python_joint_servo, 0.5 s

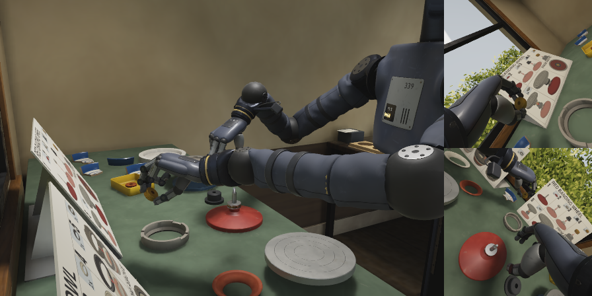R joints 39 39 -34 119 49 -82 14, 516 -141 142, 7 1 -100, 81 58 6, 56, tips 15 11 124, 24 82 126, 7 82 126, -10 40 62, -21 39 57. L joints 70 34 -87 91 -8 -35 78, 703 55 152, 65 -17 -74, -64 40 -65, 22, tips 14 -27 124, 24 -64 125, 6 -64 125, -10 -43 56, -22 -42 51. Torso joints 676. Base. Camera 644 800 434, -12 -96 -24, -99 12 0
right.servo_j([0.677, 0.679, -0.596, 2.078, 0.855, -1.426, 0.244])
right.gripper.move(0.056)
right.move_thumb(0.015, 0.011, 0.124)
right.move_index(0.024, 0.082, 0.126)
right.move_middle(0.007, 0.082, 0.126)
right.move_ring(-0.010, 0.040, 0.062)
right.move_little(-0.021, 0.039, 0.057)
left.servo_j([1.217, 0.594, -1.515, 1.596, -0.137, -0.613, 1.362])
left.gripper.move(0.022)
left.move_thumb(0.014, -0.027, 0.124)
left.move_index(0.024, -0.064, 0.125)
left.move_middle(0.006, -0.064, 0.125)
left.move_ring(-0.010, -0.043, 0.056)
left.move_little(-0.022, -0.042, 0.051)
torso.move(0.676)
base.move(0.000, 0.000, 0.000)

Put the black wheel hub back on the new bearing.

right.servo_j([0.542, 0.817, -0.502, 1.958, 0.863, -1.304, 0.233])
right.move_thumb(0.014, 0.011, 0.124)
right.move_index(0.023, 0.082, 0.125)
right.move_ring(-0.010, 0.040, 0.066)
right.move_little(-0.021, 0.039, 0.059)
left.servo_j([1.218, 0.594, -1.515, 1.597, -0.137, -0.614, 1.362])
left.gripper.move(0.007)
left.move_thumb(0.017, -0.045, 0.119)
left.move_index(0.022, -0.054, 0.122)
left.move_middle(0.006, -0.058, 0.123)
left.move_little(-0.021, -0.042, 0.051)
